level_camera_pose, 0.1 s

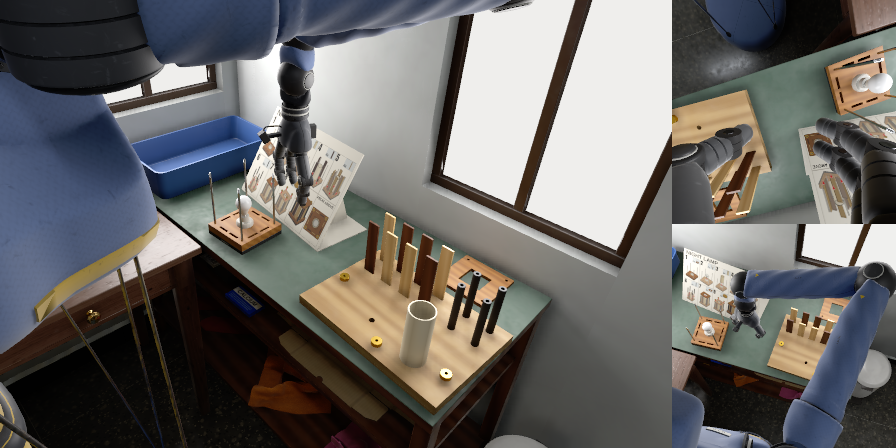R -71 588 1018, -1 100 1, -42 -1 91, 74, tips 0 -49 177, 15 47 178, -15 48 178. Camera 1611, 3 56 83, 100 -5 0
R482647504499600501458499591074t500500500i500500500m500500500

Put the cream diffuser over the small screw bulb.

R493648493499600500456500590074
